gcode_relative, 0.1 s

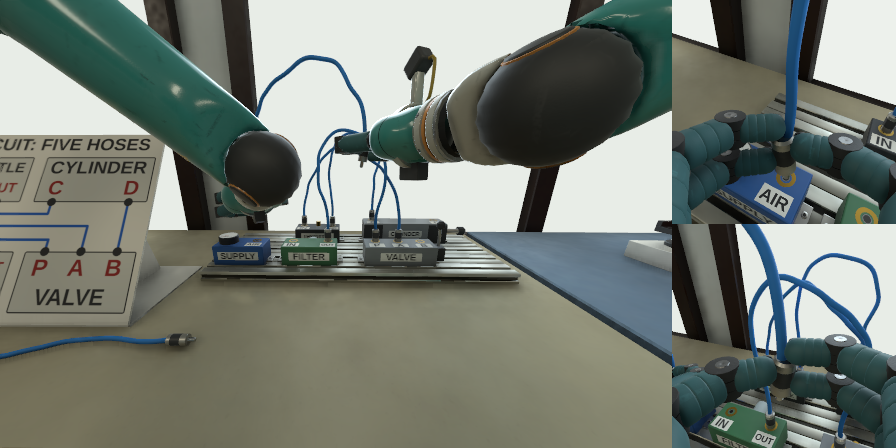R 572 -33 241, 92 38 -8, 39 -92 1, 5, tips 0 -13 129, 12 9 130, -12 10 132. L 629 173 139, 85 41 -34, 44 -90 1, 4, tips 0 12 129, 12 -7 131, -12 -11 131. Base. Camera 200 2 231, 96 2 -29, 2 -100 0

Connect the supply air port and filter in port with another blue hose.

T1 G91 G1 X3.7 Y6.1 Z3.1 A0.3 B-0.4 C-2.9 S0.0
T2 G91 G1 X5.3 Y1.9 Z-4.4 A1.5 B-2.8 C2.1 S0.0
